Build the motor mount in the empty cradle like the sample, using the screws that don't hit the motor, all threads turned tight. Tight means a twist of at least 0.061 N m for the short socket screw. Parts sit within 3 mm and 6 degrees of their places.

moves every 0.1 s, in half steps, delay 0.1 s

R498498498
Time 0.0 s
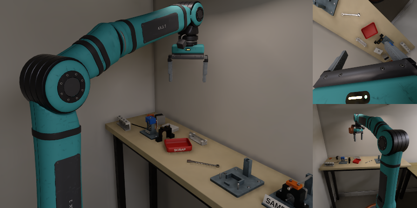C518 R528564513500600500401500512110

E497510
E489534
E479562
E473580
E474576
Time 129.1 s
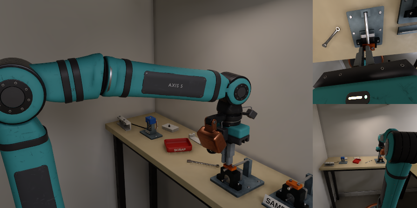C518 R553613450500600500560499420007

R498496499
hold
hold
R498498499500500500510
R498498499500500500505
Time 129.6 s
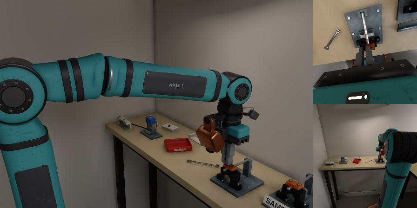C518 R553613450500600500559500419008

hold
hold
R497496498501474498500
R497496498501430498500
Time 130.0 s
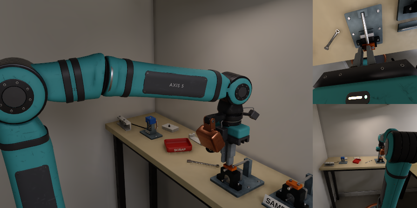C518 R553613450500600500559500419012

R497496498500388500500
R499498499500364500500
R498498501500358500500
R497498499500356500500
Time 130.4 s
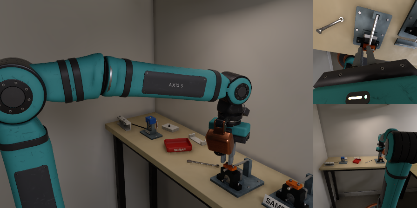C518 R553613450500600500595500468012

R498498498500356500500
R498498498500356500500
R498498498500356498500
R496496498501356498500
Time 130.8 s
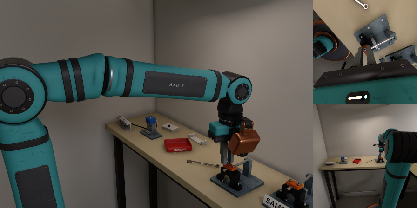C518 R553613451499600500587501549012

R497496498501356498500
R499498499500356500500
R499498498500356500500
R497498499500356500500
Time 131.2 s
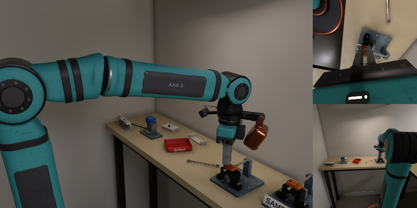C518 R553613451500600500522500597012

R498496498500356500500
R498498498500356500500
R499498498500356500500
R498498499500356500500
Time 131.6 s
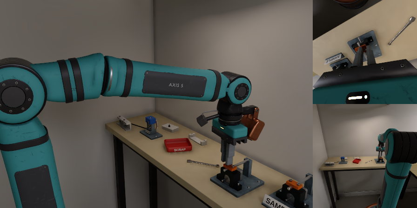C518 R553613451500600500451500587012

R497496497500356500500
R499498498500356500500
R499498498501358502500
R498498499500358502500
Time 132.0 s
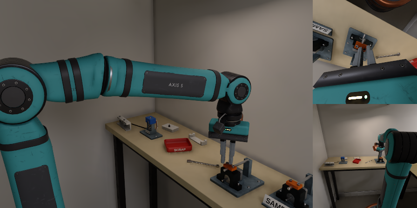C518 R553613451500600499403500523012

R498498498500356500500
R496498497500356500500
R498498499500356500500
R498496499500356500500
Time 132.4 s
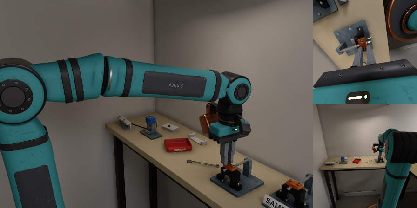C518 R553613450500600500418500443012

R499496499500356500500
R499496498500356500500
R497498499500382500500
R498500498500426500500
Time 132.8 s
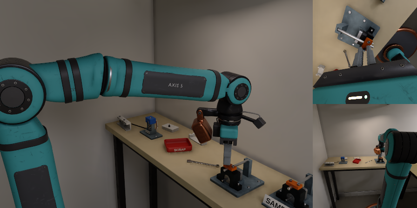C518 R553613450500600500497500400012

R498500498500492500488
R498498498500560500500
R498498500500610500500
R498498500500636500500
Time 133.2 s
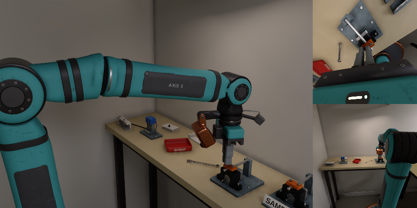C518 R553613450500600500507500400006

R498498498500644500500
R497498499500644500500
R496498498502644499500
R497498497501644499500
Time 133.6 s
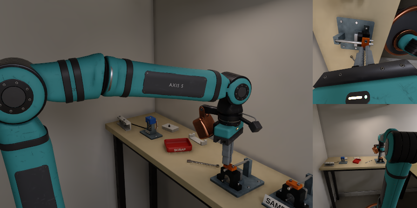C518 R553613451500600500433500425006

R497498498500644500500
R498498499500644500500
R498498498500644500500
R498498498500644500500
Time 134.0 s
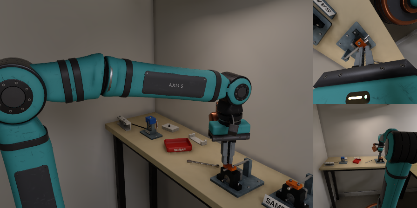C518 R553613451500600500400500510006

R498498498502644500500
R497498499500644500500
R497498500500644500500
R496498499500644500500
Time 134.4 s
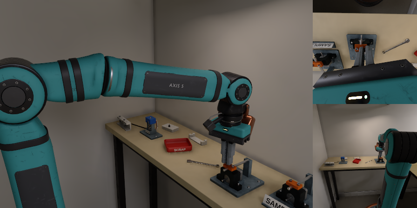C518 R553613450500600500433500574006

R497498498500644500500
R496498499500644500500
R498498500500644500500
R498498500500644500500
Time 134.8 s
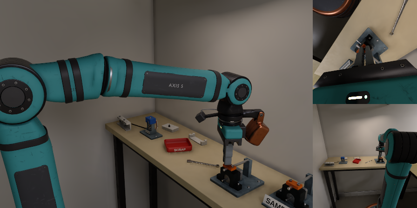C518 R553613450500600500510500600006

R497498499500644500500
R497498499500644500500
R497498500500644500500
R498498499500644500500
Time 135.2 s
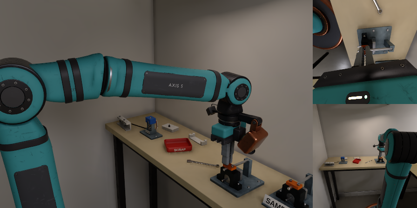C518 R553613450500600500580499559006

R498498499501642503500
R498498498502644502500
R498498498500644502500
R498498498500644500500
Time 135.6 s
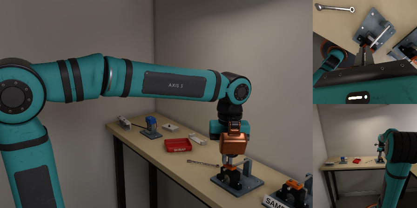C518 R553613451500600500598500481006

R497498499500618500500
R496498498500574500500
hold
hold
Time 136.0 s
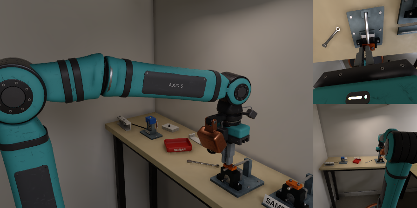C518 R553613451500600500562499421006

hold
hold
R498498499502500501510
R498496499500500500505
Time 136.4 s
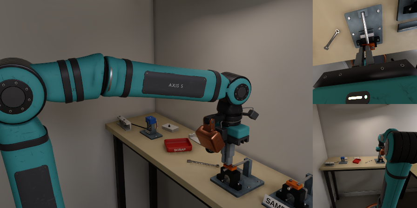C518 R553613450500600500559500419016

hold
R498496499500500500500
R497498498500476500500
R497498498500432500500
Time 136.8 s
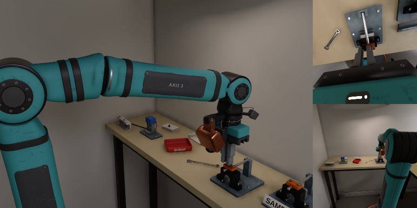C518 R553613451500600500559500419011

R497498498500388500500
R499498499500364500500
R499498498500358500500
R497498499500358500500
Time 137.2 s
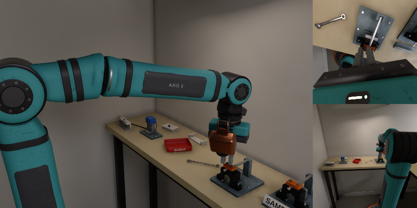C518 R553613450500600500597500478011

R498496498500356500500
R498496498500356500500
R498498500500356500500
R498498499501358498500
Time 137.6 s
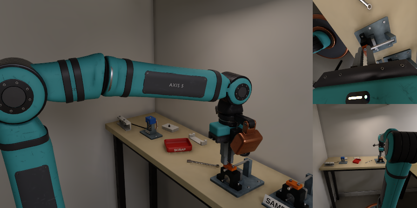C518 R553613450500600500582501557011

R497498498501358498500
R497496497501356499500
R498498497500356500500
R497498499500356500500
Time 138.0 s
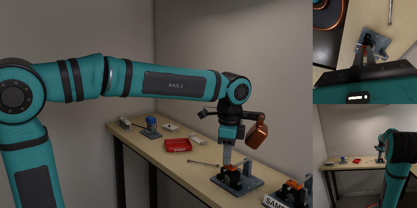C518 R553613450500600500523500597011

R498498498500356500500
R498498500500356500500
R498498499500356500500
R498498499500358500500
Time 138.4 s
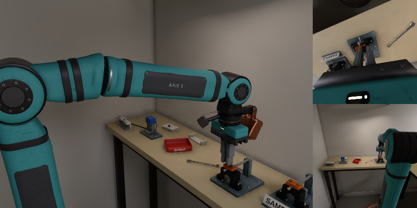C518 R553613451500600500443500582011

R498496499500358500500
R498496497500358500500
R499496498500356500500
R498498499500356500500
